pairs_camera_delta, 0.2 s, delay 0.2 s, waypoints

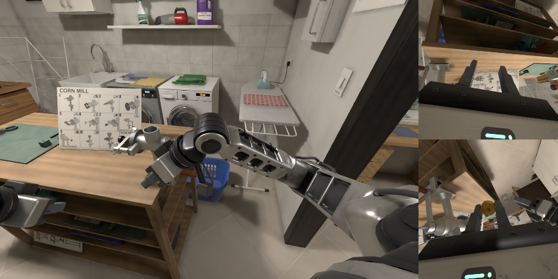R -142 98 398, -70 52 49, -37 33 -87, 27. L -389 156 383, -21 34 92, -96 -25 -13, 46. Base. Head -30 34. Camera 1351, 0 -83 -56

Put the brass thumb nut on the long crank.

R: position x=+5 y=-6 z=+8 grip=-27 | L: position x=+5 y=+1 z=+7 rotation rx=-0.1 ry=+0.1 rz=+0.0 grip=-3 | base forward=+0 left=+0 turn_left=+0.0
